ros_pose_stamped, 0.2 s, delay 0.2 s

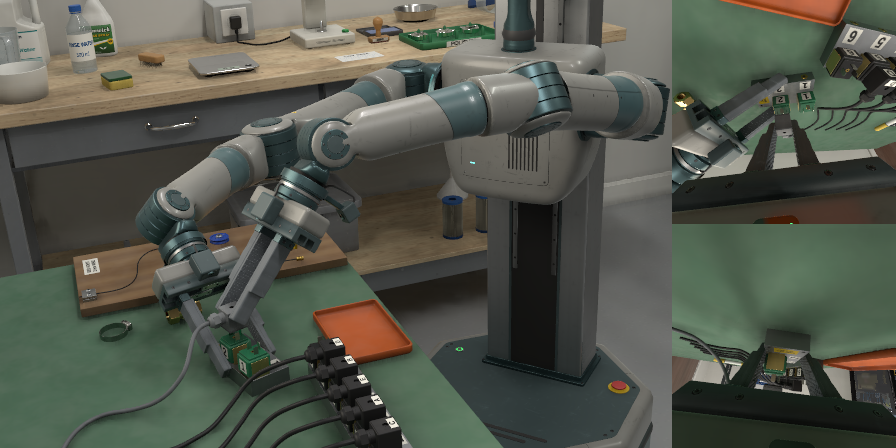R 917 -59 19, 32 75 -58, -92 39 0, 60. L 923 -64 97, 61 -25 -75, 38 92 0, 27. Camera 1762 660 667, -77 -51 -38, -52 85 -6
right_pose: {position: {x: 0.9168, y: -0.0588, z: 0.0193}, orientation: {x: -0.490, y: 0.740, z: 0.253, w: 0.385}}
right_gripper: {position: 0.0597}
left_pose: {position: {x: 0.9231, y: -0.0642, z: 0.0968}, orientation: {x: 0.183, y: 0.917, z: -0.068, w: 0.349}}
left_gripper: {position: 0.0271}

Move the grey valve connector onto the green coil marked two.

right_pose: {position: {x: 0.9143, y: -0.0583, z: 0.0031}, orientation: {x: -0.496, y: 0.744, z: 0.249, w: 0.371}}
right_gripper: {position: 0.0495}
left_pose: {position: {x: 0.9255, y: -0.0646, z: 0.0917}, orientation: {x: 0.183, y: 0.917, z: -0.069, w: 0.348}}
left_gripper: {position: 0.0000}
